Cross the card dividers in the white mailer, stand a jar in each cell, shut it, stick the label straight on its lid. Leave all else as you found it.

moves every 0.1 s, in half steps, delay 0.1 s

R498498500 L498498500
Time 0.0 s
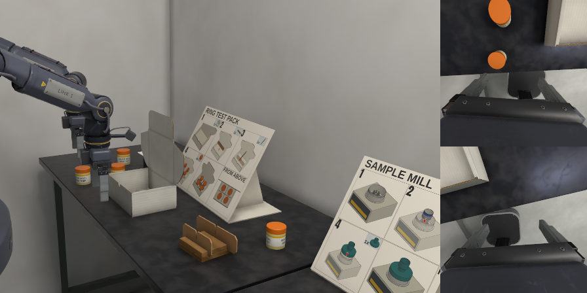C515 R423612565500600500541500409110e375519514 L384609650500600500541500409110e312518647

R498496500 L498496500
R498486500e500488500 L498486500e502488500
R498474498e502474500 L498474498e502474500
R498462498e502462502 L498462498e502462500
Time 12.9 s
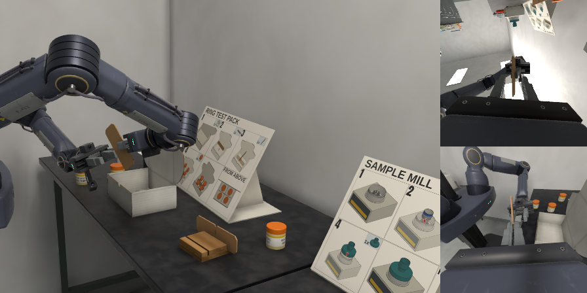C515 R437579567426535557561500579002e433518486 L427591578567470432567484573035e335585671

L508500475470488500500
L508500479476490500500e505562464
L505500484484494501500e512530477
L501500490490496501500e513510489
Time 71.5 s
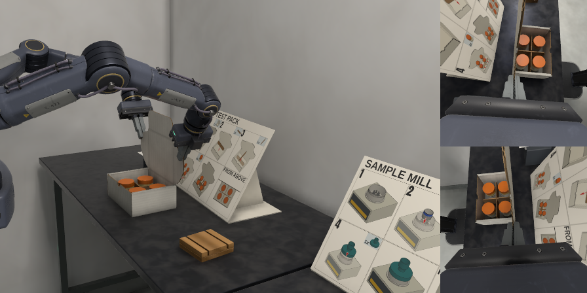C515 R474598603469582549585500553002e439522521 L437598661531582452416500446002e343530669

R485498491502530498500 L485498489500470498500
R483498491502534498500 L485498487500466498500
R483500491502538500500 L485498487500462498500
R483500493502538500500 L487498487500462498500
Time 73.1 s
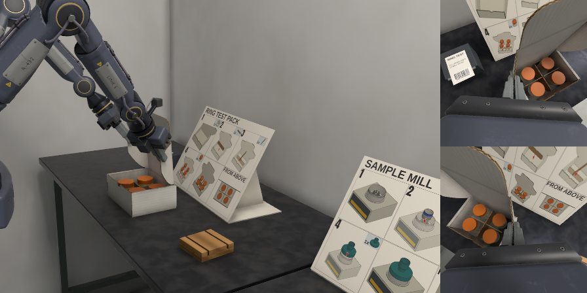C515 R460598601534577554587496451002e414491530 L430598649563577508509504400002e346490635

R479504506506538496500 L498504480500462494500
R481504507506536496500 L498506480499464492500
R481504507508538497500e459498563 L499506482499462492500
R483504507510536497500 L499506482501464492500
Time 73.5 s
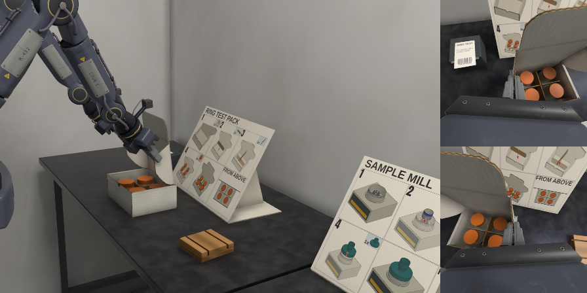C515 R457599603550574546570497429002e404489544 L429599645563573526535502406002e357488612

R482508505513532493500 L497508482503466488500
R480512500515528487500 L491512481505472482500
R478518494518518479500 L485518483512482475500
R479522490520508473500 L479524484516492471500
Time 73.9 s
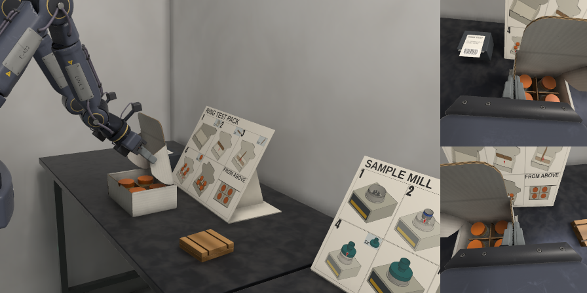C515 R453601603565565540552500415002e402492552 L429601642564565542555499417002e365494594

R479526486520502469500 L477528486518498469500
R481528487518500469500 L479528488520500471500
R483528487517496467500 L479530492522504472500
R485528487515492467500 L480530495524508474500
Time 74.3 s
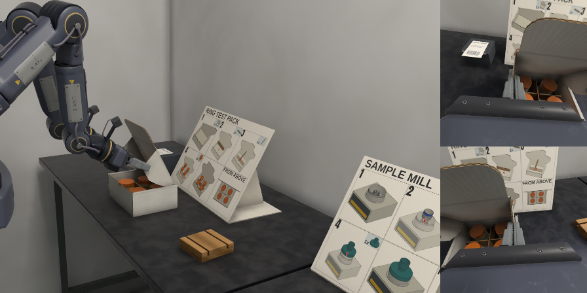C515 R449607601577542547552501414002e408507564 L425606639576542550556499417002e377509589

R489524487512492471500 L482526497522508478500
R491518491508494479500 L486520497517506485500e534570501
R494510494503496488500 L492510497509502493500e515536509
hold
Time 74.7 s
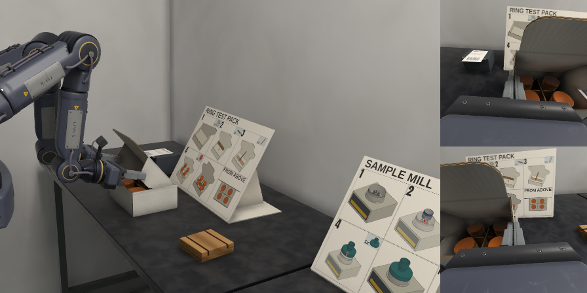C515 R447611599581523554556497417002e411521572 L422611638584523550551503414002e385524588

hold
hold
R498498498500500500523
hold
hold
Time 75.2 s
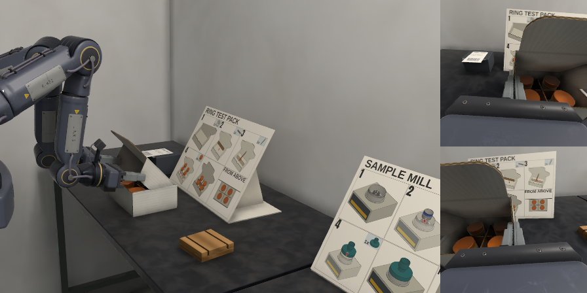C515 R447612599581522555557498418002e411521572 L422611638584522550551503414002e385524588

hold
L498500500500500500500
hold
R490496495
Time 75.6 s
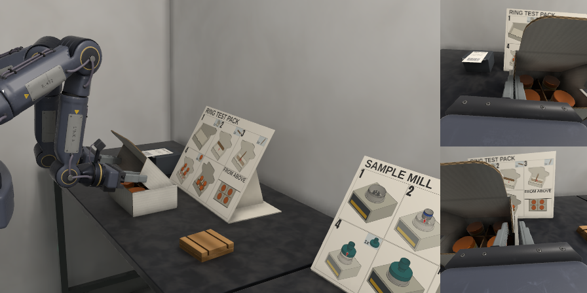C515 R447612598581522555557497418025e411521572 L422611638584522550551503414002e385524588

R473490482e506500494
R467490479e523502482
R481494487e551510458
Re569520441
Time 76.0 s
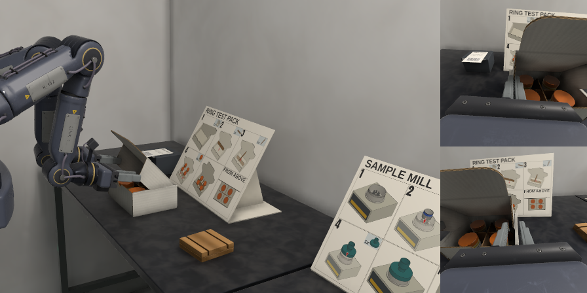C515 R442610596581523555557497418025e415522568 L422611638584522550551503414002e385524588

Re575526431
Re570530429
Re564536429
Re560542426
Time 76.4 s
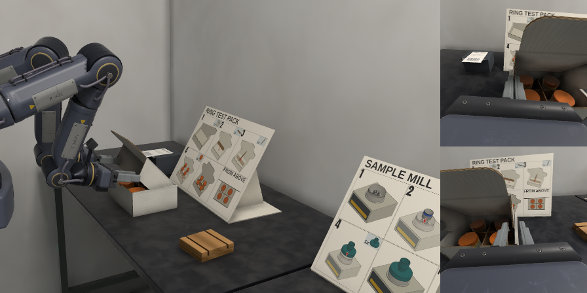C515 R443610595581523554556497417025e430528554 L422611638584522550551503414002e385524588

Re554548426
Re545552429
Re542556427
Re536562426
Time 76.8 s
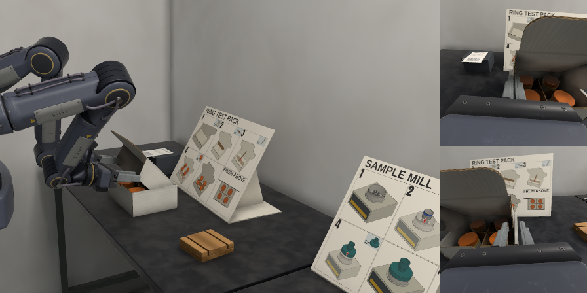C515 R443610595581523554556497417025e440539538 L422611638584522550551503414002e385524588

Re530566426
R494498498500500502540e521558435
R483500489497498514540e507516458
R477504484496498524540
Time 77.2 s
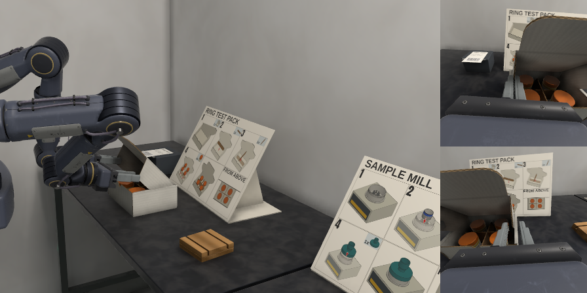C515 R441611594580527554557499418031e445548525 L422611638584522550551503414002e385524588

R487510489496500532538
R498516496495500538500
R502518498495498540500
R500516500493498540500
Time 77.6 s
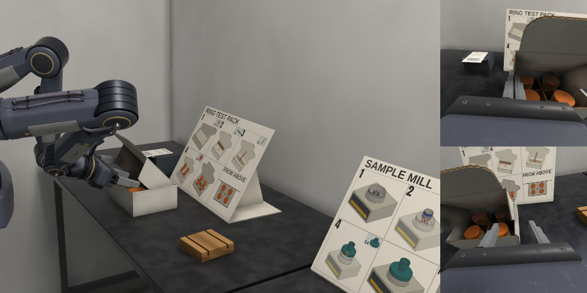C515 R440614593570548554556511418065e445541517 L422611638584522550551503414002e385524588

R494510504493498538500
R487502507493496538500e489456465
R479494510495494538500
R473486514495492538500
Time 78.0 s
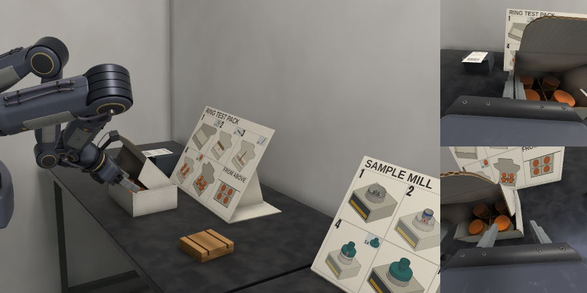C515 R439615594555565552554521418069e443533511 L422611638584522550551503414002e385524588

R469476516493490538500
R467468518493488538500
R465462517493488538500e462422495
R463458517493488536500e464432495
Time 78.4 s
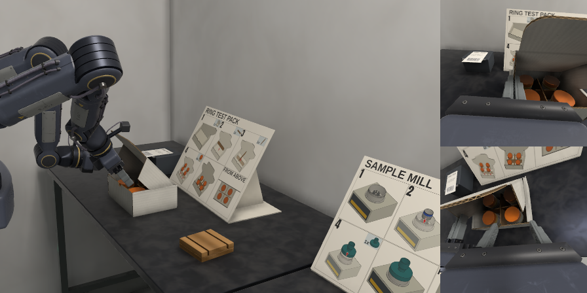C515 R432609597528581552552533421069e436515507 L422611638584522550551503414002e385524588

R463452515495486534500e469448492
R465448515496486532500e484476479
R463444513494486530500e502510470
R455438513493484534500
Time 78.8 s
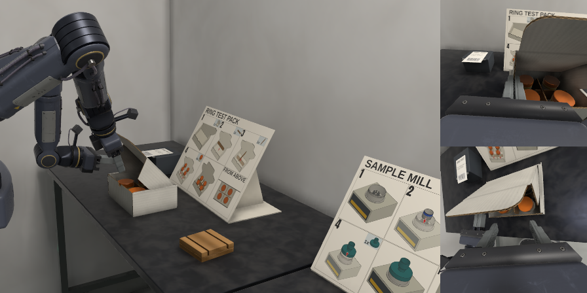C515 R425598601505586551551542425069e432509504 L422611638584522550551503414002e385524588

R451428512491480533500
R455422515492476531500
R481424517489478515500
R514432521484484495500
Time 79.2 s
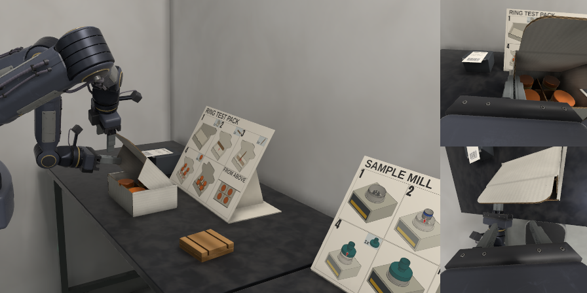C515 R418583604481588544553547430069e435515502 L422611638584522550551503414002e385524588

R538454523484492479500
R552476522486500469500e478458549
R553494520487506465500e474456548
R547498520487510465500
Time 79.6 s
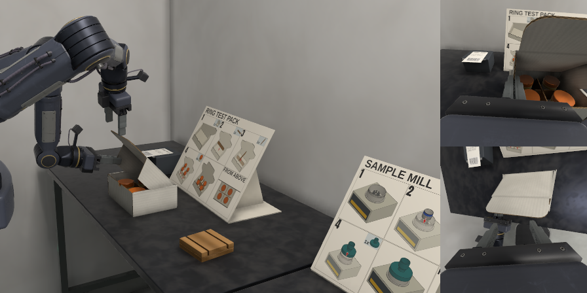C515 R428576608498594534562528426069e431507512 L422611638584522550551503414002e385524588

R533508521487514465500
R520516522486516467500
R505522518486516473500
R491528511488514477500
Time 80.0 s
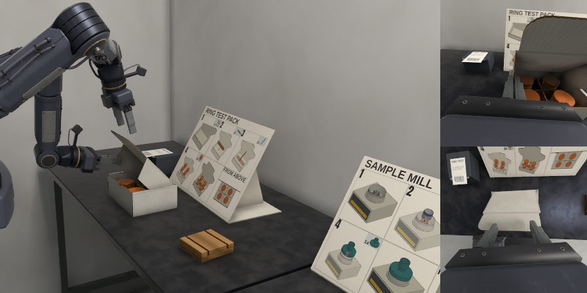C515 R434579613522595522557506418069e427503524 L422611638584522550551503414002e385524588

R476532498493510485500
R465536483
R464538477
R466544477
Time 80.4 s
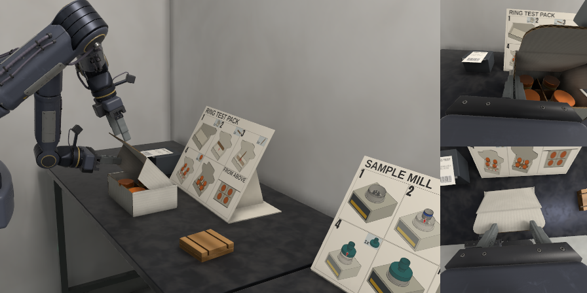C515 R429586611529594518554500416069e425502529 L422611638584522550551503414002e385524588

R471552482
R479558486
R490552493
R496546498
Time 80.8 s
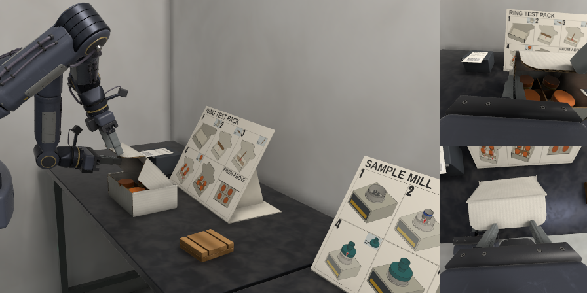C515 R424597608529594519554500416069e427505532 L422612638584522550551503414002e385525588

R498528500
R498514500
hold
hold
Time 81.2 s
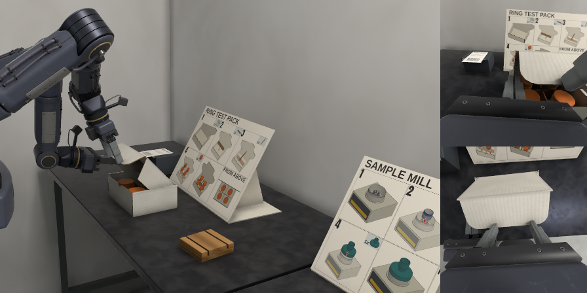C515 R424601608529594519554500416069e427506533 L422612638584522550551503414002e385525588

L500498500500500502523
hold
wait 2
L498500500
hold
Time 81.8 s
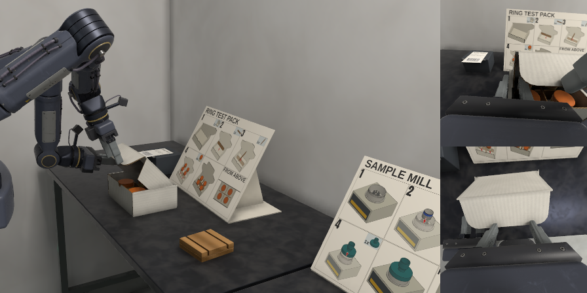C515 R424601608529594518554500416069e427506533 L422611638584522550551503414025e385524588

L496500500
L483494491
L463490481498500500475
L452502500492496505500
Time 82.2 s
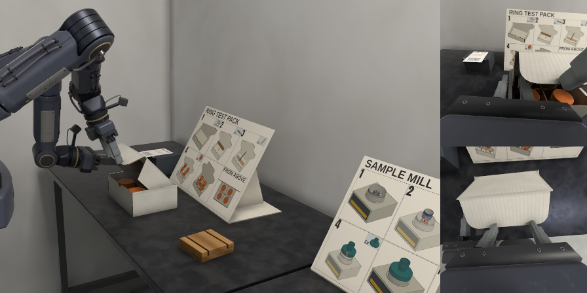C515 R424601608529594518554500416069e427506533 L418611637584523550551503414025e385523587

L451518534483490515500
L465530564476486520500
L482532573472486522500
L498528574470488524500
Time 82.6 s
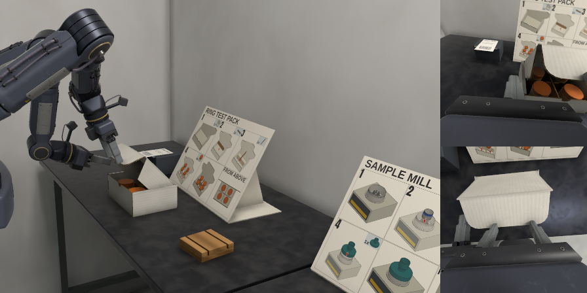C515 R424601608529594518554500416069e428506533 L412616647575541552558497419000e383518599

L511520567468490524500
L526514556466494524500
L538508549466496524500
L549504538466498522500
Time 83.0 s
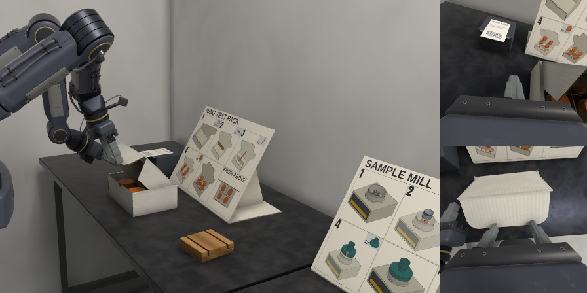C515 R424601608529594518554500416069e428506533 L417620660564564543563488423000e374507615

L556500526464500521500
L561496511464502519500
L564492499465504517500
L567488483465508515500
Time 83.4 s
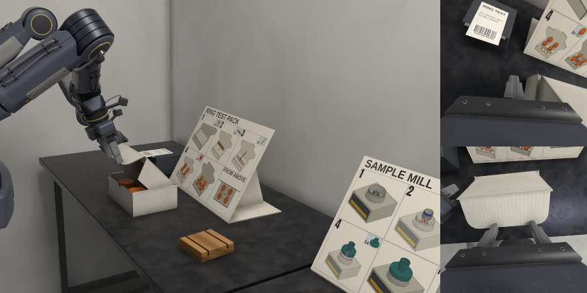C515 R424601608529594518554500416069e428506533 L430620663554581524565478427000e364504632

L570484473463510515500
L567482459463512511500
L562482447463514509500
L553482436463518507500
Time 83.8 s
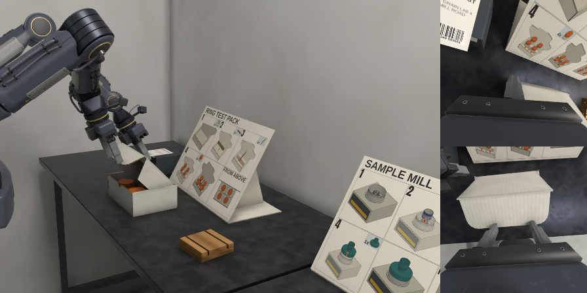C515 R424601608529594518554500416069e427506533 L445616656547588498562466429000e359512648

L545482429464520503500
L529482428464522501500
L516480427466524497500
L501482438470522496500
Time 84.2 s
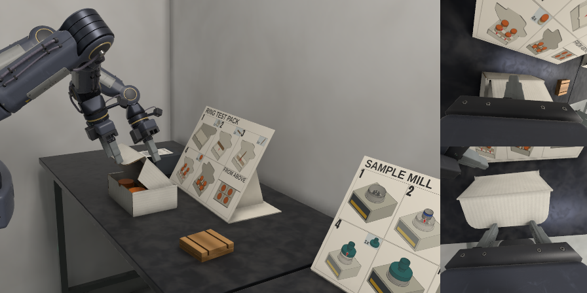C515 R424601608529594518554500416069e427506533 L452612641543585469551449431000e359522655

L490484451476520496500
L484494467484514497500
L482504477490508497500
L485508487
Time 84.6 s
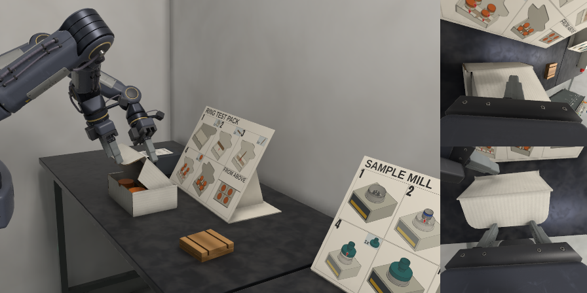C515 R424601608529594518554500416069e427506533 L449611634541579454543439434000e357526659

hold
hold
R500504502 L498500498
R502510502 L498502498
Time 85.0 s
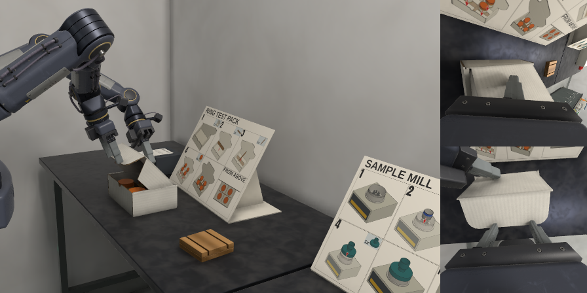C515 R424601608529594518554500416069e427506533 L449611633541578453543438434000e357526659

R502518502 L496504498
R502522502
R502524502 L496504498
R504522502 L496504498
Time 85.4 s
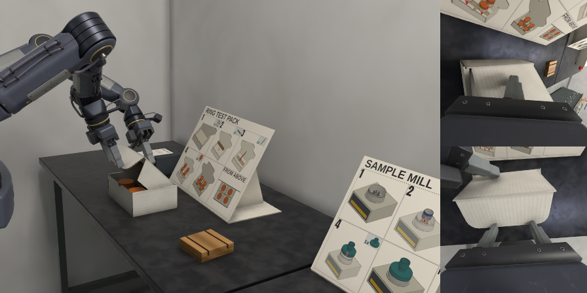C515 R425606609529594518554500416069e429509535 L448612633541578453543438434000e357526659

R506522502 L494504498
R506522504 L494504498
R508520505 L494504498
R512516507 L494504496
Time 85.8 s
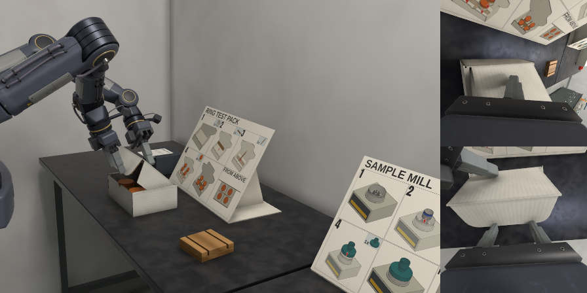C515 R426610610529594518554500416069e430512537 L448612633541578453542438434000e356526660

R514516507 L492506495
R512516507 L492508495
R506518502 L490510493
R498520500 L488512493
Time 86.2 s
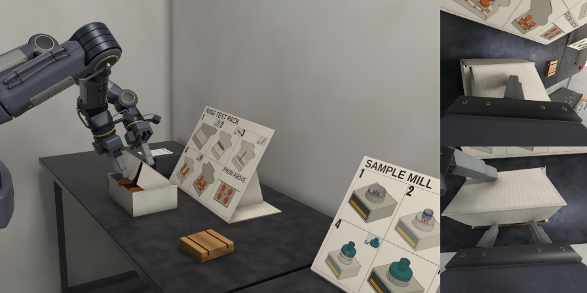C515 R428614611529594518554500416069e431514539 L447613632541578453542438434000e356526660

R494522498 L488514493
R494520496 L486516493
R494516496 L488516493
R496512496 L488514493
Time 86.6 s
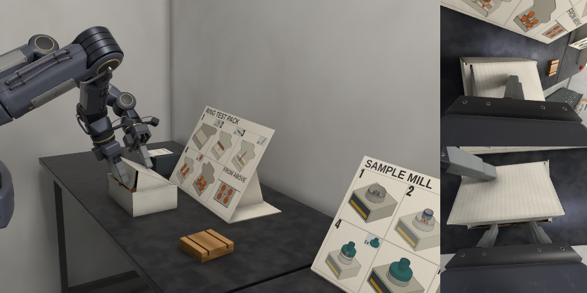C515 R427618611529594518554500416069e431516540 L446615632541578453542438434000e356527660

R496506498
hold
hold
hold
